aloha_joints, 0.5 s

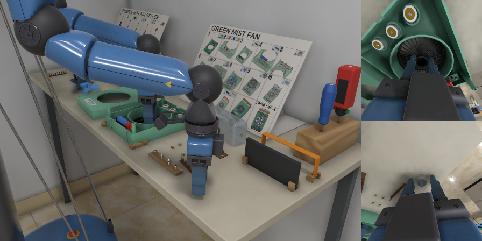R joints 31 -3 82 0 -80 0, 358 -383 27, 0 0 -100, -52 -86 0, 44. L joints -40 5 72 0 -78 9, 365 -22 24, 0 0 -100, -52 -86 0, 32. Torso joints 805. Base. Camera 85 -911 451, 36 83 -42, 92 -40 0
[-0.692, 0.092, 1.262, 0.003, -1.357, 0.148, 0.34, 0.544, -0.047, 1.433, 0.004, -1.389, -0.002, 0.46, 0.805, 0.000, 0.000, 0.000]

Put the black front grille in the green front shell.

[-0.695, 0.085, 1.264, 0.001, -1.343, 0.152, 0.47, 0.538, -0.048, 1.434, -0.005, -1.387, 0.005, 0.14, 0.805, 0.000, 0.000, 0.000]
